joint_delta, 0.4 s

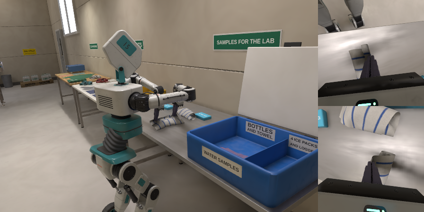R joints 91 26 -93 83 -82 68 70, 539 -31 74, 9 34 -94, -23 -91 -35, 3. L joints 102 1 -103 98 -82 95 -100, 371 15 74, 8 31 -95, 24 92 32, 2. Torso joints 300. Base. Camera -794 -1277 687, 66 70 -28, 71 -70 -7

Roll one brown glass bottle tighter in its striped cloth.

R472495495493485466494497 L480496472501474487507498 B500500500
